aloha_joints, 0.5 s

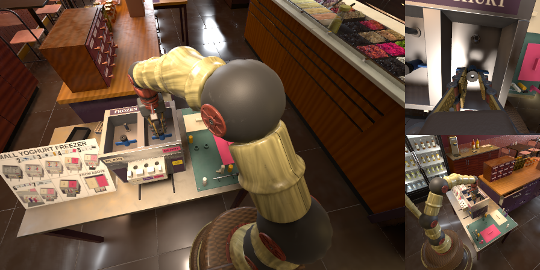R joints -27 9 25 86 0 61 18, 539 264 277, -1 0 -100, 16 -99 0, 26. Torso joints 132. Base. Camera 46 178 887, 57 -12 -81, -21 -98 0
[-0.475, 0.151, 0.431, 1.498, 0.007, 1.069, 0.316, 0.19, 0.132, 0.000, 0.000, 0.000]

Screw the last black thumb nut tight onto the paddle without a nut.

[-0.473, 0.157, 0.427, 1.492, 0.013, 1.073, 1.457, 0.00, 0.132, 0.000, 0.000, 0.000]
